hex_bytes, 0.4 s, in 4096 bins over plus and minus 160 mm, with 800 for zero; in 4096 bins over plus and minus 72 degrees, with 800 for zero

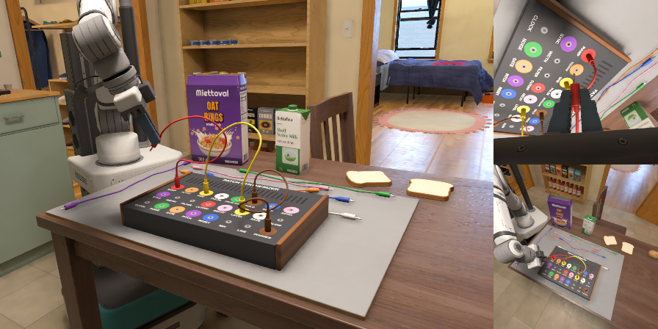R -206 191 821, 33 91 25, -19 -19 96, 10. Base. Camera 392, -1 30 95, 100 3 0

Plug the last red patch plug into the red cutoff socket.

7964528C57BF5E5676FFF800800800
